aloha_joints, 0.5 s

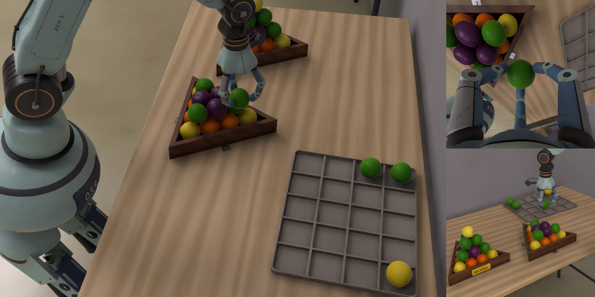R joints -31 15 111 -9 45 93, 383 224 180, 6 -1 -100, 56 -83 4, 47, tips 0 -32 146, 28 16 146, -27 16 146. Torso joints 263. Base. Camera 614 -895 1113, -17 69 -70, 97 24 0
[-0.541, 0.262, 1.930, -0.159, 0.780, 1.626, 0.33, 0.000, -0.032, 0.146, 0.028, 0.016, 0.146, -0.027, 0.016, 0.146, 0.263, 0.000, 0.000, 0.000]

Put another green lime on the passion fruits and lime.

[-0.799, 0.238, 1.949, -0.151, 0.857, 1.830, 0.23, 0.000, -0.024, 0.144, 0.017, 0.010, 0.143, -0.017, 0.009, 0.142, 0.263, 0.000, 0.000, 0.000]
